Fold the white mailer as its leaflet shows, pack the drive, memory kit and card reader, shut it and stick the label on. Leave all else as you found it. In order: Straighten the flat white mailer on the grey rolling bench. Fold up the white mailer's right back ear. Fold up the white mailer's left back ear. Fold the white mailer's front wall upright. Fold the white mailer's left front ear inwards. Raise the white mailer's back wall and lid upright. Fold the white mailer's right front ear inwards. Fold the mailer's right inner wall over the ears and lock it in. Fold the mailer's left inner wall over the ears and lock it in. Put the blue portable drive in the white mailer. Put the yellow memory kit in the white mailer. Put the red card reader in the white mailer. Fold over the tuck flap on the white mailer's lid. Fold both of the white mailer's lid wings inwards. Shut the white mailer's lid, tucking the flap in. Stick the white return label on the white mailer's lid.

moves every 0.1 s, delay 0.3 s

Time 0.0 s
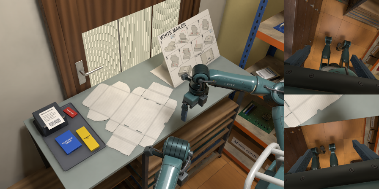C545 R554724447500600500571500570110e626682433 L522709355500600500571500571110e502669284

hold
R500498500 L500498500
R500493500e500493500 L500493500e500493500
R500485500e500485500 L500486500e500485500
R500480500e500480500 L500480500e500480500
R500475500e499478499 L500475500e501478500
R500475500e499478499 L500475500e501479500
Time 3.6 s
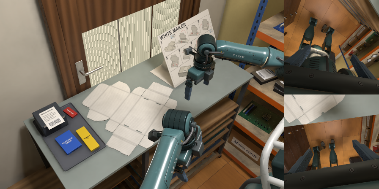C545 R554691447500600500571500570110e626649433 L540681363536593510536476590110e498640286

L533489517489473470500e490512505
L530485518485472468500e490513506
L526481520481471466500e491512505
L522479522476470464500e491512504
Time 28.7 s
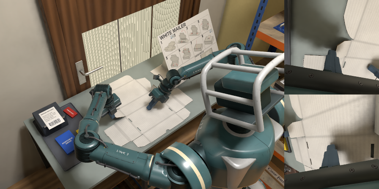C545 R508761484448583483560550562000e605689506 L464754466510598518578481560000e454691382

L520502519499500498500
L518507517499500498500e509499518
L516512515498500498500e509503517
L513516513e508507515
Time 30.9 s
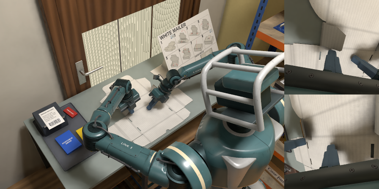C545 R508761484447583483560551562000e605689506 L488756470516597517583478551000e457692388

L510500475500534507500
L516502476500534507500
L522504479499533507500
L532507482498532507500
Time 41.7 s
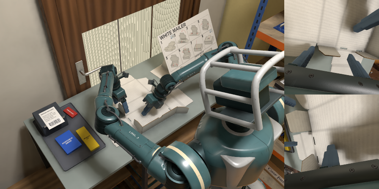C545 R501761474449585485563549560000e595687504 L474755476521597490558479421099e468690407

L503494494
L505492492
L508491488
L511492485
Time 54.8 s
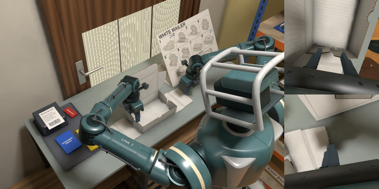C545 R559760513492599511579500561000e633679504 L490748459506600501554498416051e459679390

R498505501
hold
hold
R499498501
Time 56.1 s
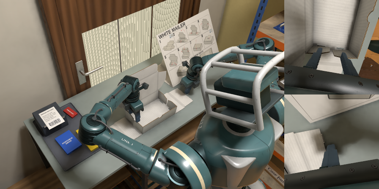C545 R560762515492599511579500561000e634681504 L490748459506600501554498416051e459679390

R493502495501500499500
R491502493500500500500
R492502495498500502500
R493500496494499507500
R493497496491498511500
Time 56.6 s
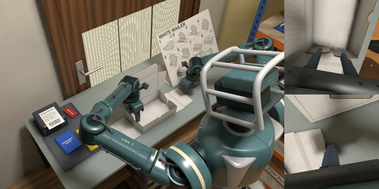C545 R559762514493599512579498561000e631681504 L490748459506600501554498416051e459679390

R492493496490497513500
R491490495490497513500
R490488494491498513500
R488487493491498512500
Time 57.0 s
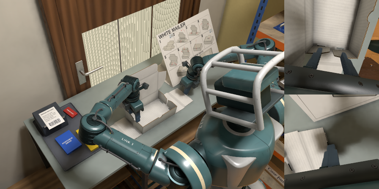C545 R558762514483599504578511562000e638683503 L490748459506600501554498416051e459679390

R486486491491497512500
R484488489490497512500
R482490487490497513500
R482491487491498512500
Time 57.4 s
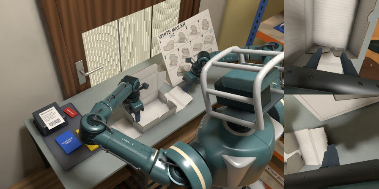C545 R556756513467594491573531561000e645685501 L490748459506600501554498416051e459679390

R486486492496499505500e499494500 L500518497
R491477496502500497500e494484501
R489475496506501492500
R487480496507502491500
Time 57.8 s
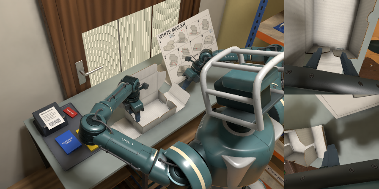C545 R551751508453586479564550558000e646686501 L490748459506600501554498416051e458679390

R491489498505502494500
R496497500
hold
hold
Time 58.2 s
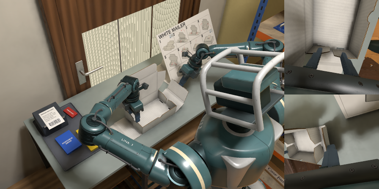C545 R546741506462592487570538561000e640679502 L490748459506600501554498416051e459679390

hold
hold
R498500502
hold
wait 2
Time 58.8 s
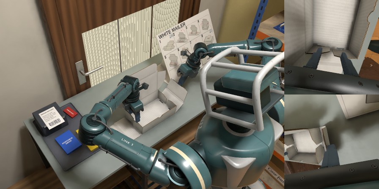C545 R546741506463592488570537561000e639679502 L490748459506600501554498416051e459679390

R493496497501500498540
R487492492501500498540
R483493489496499504540
R482497488491498510540
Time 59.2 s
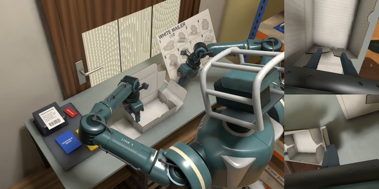C545 R545740505464592488571536561003e638678502 L490748459506600501554498416051e459679390

R480502488490498513540
R479505488490498513534
R481509489492498510500
R482512490495499507500
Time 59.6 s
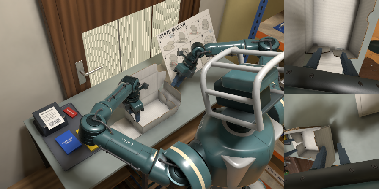C545 R538738500453586479564549558039e637681503 L490748459506600501554498416051e459679390

R487517492500499505500
R491520495505500504500e496501501
R485518491508501502500
R477515488510502499500
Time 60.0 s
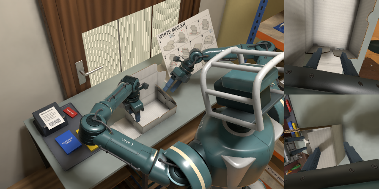C545 R531742495444578472556561556064e635686504 L490748459506600501554498416051e459679390

R480519491513503496500
R491522497515503495500
R497515500510502496500
hold
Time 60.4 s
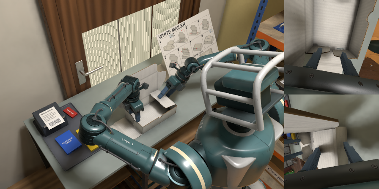C545 R524749491443581486558552563064e626682506 L490748459506600501554498416051e459679390

hold
R498503501
hold
hold
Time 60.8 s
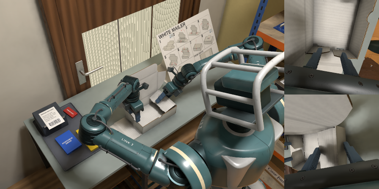C545 R523753491446584494561544566064e622680506 L490748459506600501554498416051e459679390

R502509504509504496490 L499516498
R505515508518507491490 L499515500
R504512509521509490460 L498513501
R504508510522510491460 L498512501499500500500
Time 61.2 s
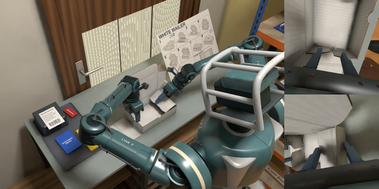C545 R524754491448585500563539567062e620679505 L490748459506600501554498416051e459679390

R504504509520510493462
R504501508517509495500
R503500506513506498500
R503500506509503501500
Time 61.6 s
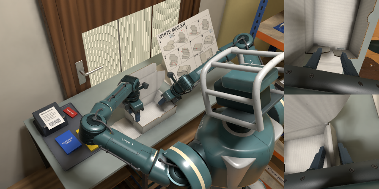C545 R526757494461586534575509565028e607676504 L490748459505600501554498416051e459679390

R501501504504501501500
hold
hold
R499507502
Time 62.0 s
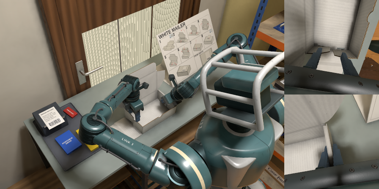C545 R527757495463580547579500562009e603675504 L490748459505600502554499416052e459679390

R499512501
R499518501
R499522501
R499523501
R499521501
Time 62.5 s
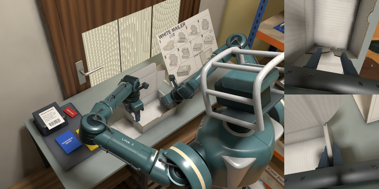C545 R527757495462579548579500562010e602677504 L490748459505600502554499416052e459679390

hold
hold
hold
hold
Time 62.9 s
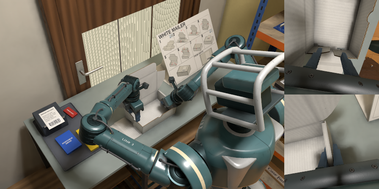C545 R527760495463579548579500562009e601678504 L490748459505600502554499416052e459679390

hold
hold
R499516502 L498497500498500499460
R499514502 L497484499498498499460
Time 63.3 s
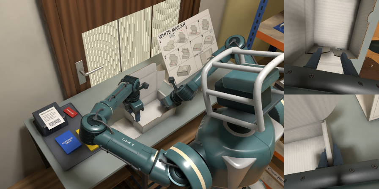C545 R527760495463580548579500562009e601678504 L490748459505600502554499416052e459679390

R499512502 L493486496500488500460e497490489
R499510502 L487498490501478501460e494492483
L482505486502471501500e492495478
L481506484502467502500
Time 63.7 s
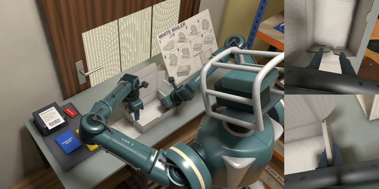C545 R527760495463580547579500562009e602678504 L489743458505600501557498418035e458677388

L481507483501466502500
L479508483502465502500
L478509484502466501500
L478511485502466501500e495500479
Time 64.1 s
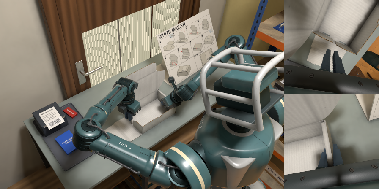C545 R527760495463580547579500562009e602678504 L482745451501600506587502451000e455676378

L476514485503465500500e496502480
L473517486503465499500e495507478
L472520486503466498500e496509481
L472520487504467498500
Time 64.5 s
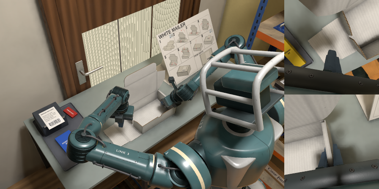C545 R527760495463580547579500562009e602678504 L473749444495600508600505502000e453677368

L478516490503473498500
L484512493502481499500
L491507497501490500500
hold
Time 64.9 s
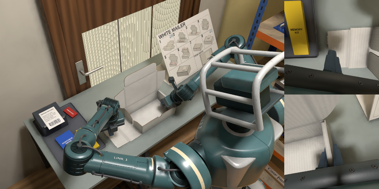C545 R527760495463580547579499562009e602678504 L461757437492599511586501551000e451681360

hold
hold
hold
hold
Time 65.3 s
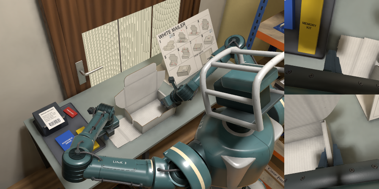C545 R527760495463580547579499562009e602678504 L458759436491599511579500561000e451682359

L500500501
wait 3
L500508500
L500514499500499500500
L500515499
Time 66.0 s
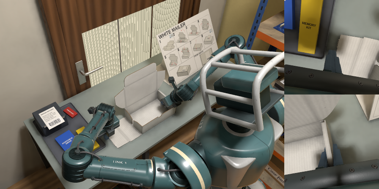C545 R527760495464580547579500562009e602678504 L458759436491599511579500561000e451682359

L499512500
L499507501
hold
hold
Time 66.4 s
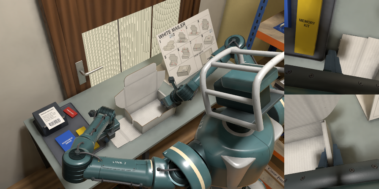C545 R527760495463580547579500562009e602678504 L459763435491599512579500562000e451683359

L502505503499500500500
L505503505
L508503507
L508502507501501498500
L505500505505501493500
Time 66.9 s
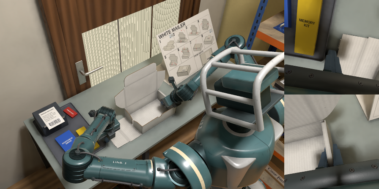C545 R527760495464580547579499562009e602678504 L459763435490599511578501562000e451683360

L506497506509502488500
L506494506510503487500e499505479
L506491507510503488500e500503481
L508488508509503488500e501502485
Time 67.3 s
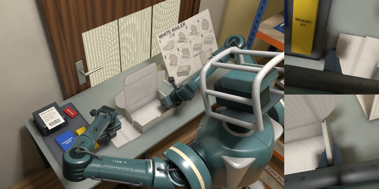C545 R527760495464580547579499562009e602678504 L460763436495599515579494561000e450685357

Re494504499 L510486508509503488500
L512486510509503487500
L514488512509503487500
L517491513510503487500
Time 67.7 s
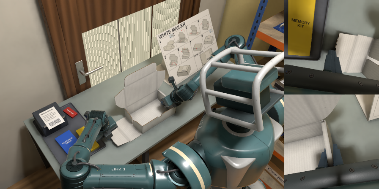C545 R527760495464580547579499562009e602678504 L461758437512595527578474557000e451686349

L517491513509503488500
L512488510503501495500
L507479508498499503500
L507475509494499507500
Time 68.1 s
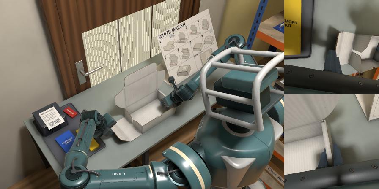C545 R527760495464580547579500562009e601677504 L466752441529587540574453549000e451688346

L508480510493499508500
L505489508495499506500
L501497503
L498500501
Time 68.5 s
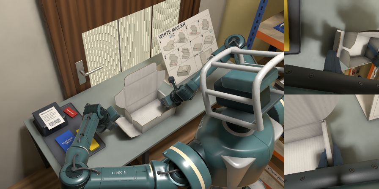C545 R527760495464580547579500561009e601677504 L470743445525590536575458551000e451683352

hold
L500500502500500500540
L505496505499499501540
L510492509499500502540
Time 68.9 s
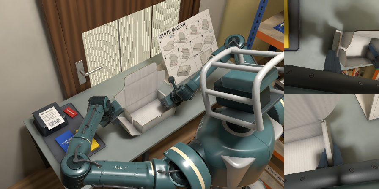C545 R527760495464580547579500561009e601677504 L471741446521592533576463553000e451681353

L514494513503501496540
L516497514508502489540
L516501515510502486539
L517505516509502487500
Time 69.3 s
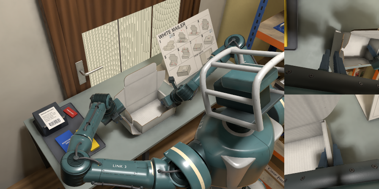C545 R527760495464580547579500561009e601677504 L474738448520592533577464553021e451680356

L516509516507502490500
L514512514505502494500e499508507
L510516510505501499500e500504506
L507520507505500503500
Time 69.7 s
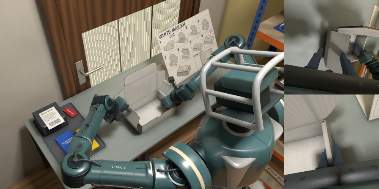C545 R527760495464580547579499561009e601677504 L482739455538581544569443545057e450687357

L512518513504499506500
L517515520502498510500
L513519515500497514500
L506522507499496515500
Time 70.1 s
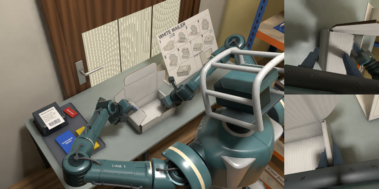C545 R527760495464580547579499561009e601677504 L487746459538577551570440539064e450688360

L501515503499497510500
hold
L499503502
L499502501499500500497
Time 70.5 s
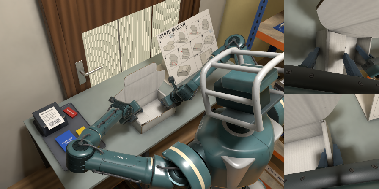C545 R527760495464580547579499561009e601677503 L491753464520583552578454542064e452683370

L499502501499500500496
L499502502500500499490
L500501502500501499503
hold
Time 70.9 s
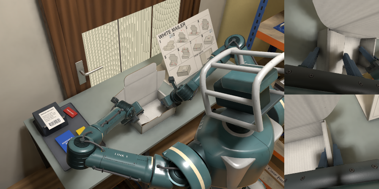C545 R527760495464580547579499561009e601677503 L491754464518584552579456543061e452683370

hold
hold
L495508499498496509490
L491514497496493520490
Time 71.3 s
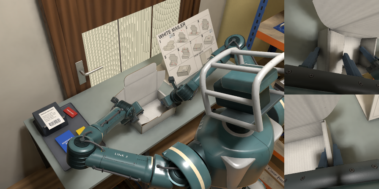C545 R527760495464580547579499561009e601677503 L491754464519584551579456542064e452683371

L491513498496491524460
L491509498497490523460
L490505498499490521462
L491501498500491518500
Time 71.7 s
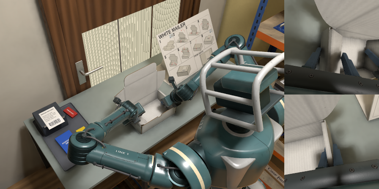C545 R527760495464580547579499561009e601677503 L489757463499587549583473549050e454681378

L493500498502494513500
L494499499503497507500
L496499500502499503500
hold
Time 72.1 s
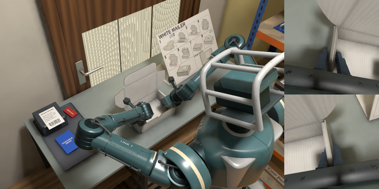C545 R527760495464580547579500561009e601677503 L487758462467583546580498560017e458680388

hold
L498500500
hold
hold
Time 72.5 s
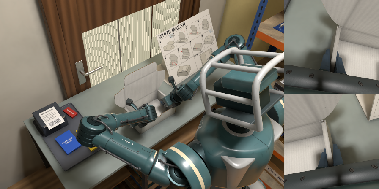C545 R527760495464580547579500561009e601677503 L486758461463580547579500561010e458680388

L499504500
L499509501e500503502
L500513501e500505503
L500518501e501509505
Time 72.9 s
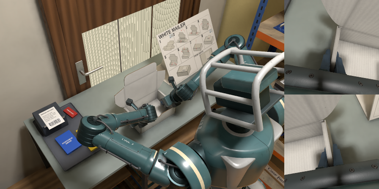C545 R527760495464580547579500561009e601677503 L486758461462580547579501562009e458680388

L500521501
L500522501
L500522501
hold
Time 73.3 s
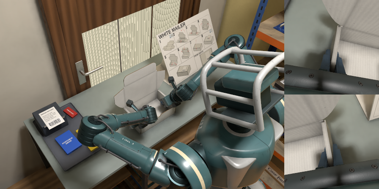C545 R527760495464580547579500561009e601677504 L485759461461579548579501562009e458681390

hold
hold
hold
R499505501 L499510501500500500500
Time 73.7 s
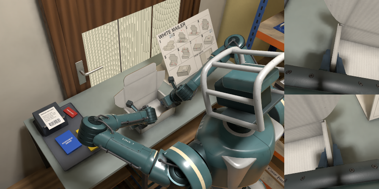C545 R527760495464580547579500561009e601677504 L486760461462580547579501562009e458681390

R499500501500500500500 L499502501
R499499501 L499500501502500501500
L499499502502500501500
hold
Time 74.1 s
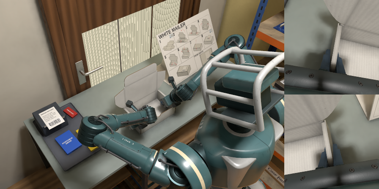C545 R527760495464581547579500561009e601677503 L486761461462580546579501562009e458681389

hold
hold
hold
R500501499 L500501499
